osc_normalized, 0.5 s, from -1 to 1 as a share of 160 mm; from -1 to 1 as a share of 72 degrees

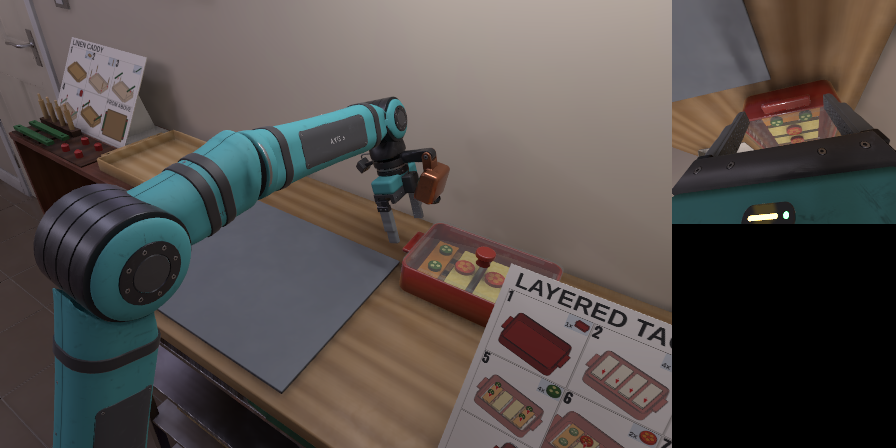R 776 175 94, 14 -35 -93, 93 37 0, 104. Camera 208 -360 620, 48 67 -57, 82 -56 3

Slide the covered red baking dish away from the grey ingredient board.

[0.030, -0.065, -0.169, 0.000, 0.000, 0.000, -0.89]
